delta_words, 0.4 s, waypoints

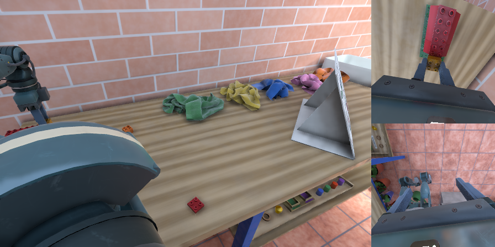R 420 168 -154, 0 100 0, 59 1 -81, 110. L -478 337 510, -1 100 1, -43 -1 90, 30. Base. Head 54 34. Camera 444, 0 56 83, 100 0 0

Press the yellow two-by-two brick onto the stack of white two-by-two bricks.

R left 2 up 2 away 3 tipaway 0 L left 1 down 5 away 2 tipright 1 close 30 B500500500
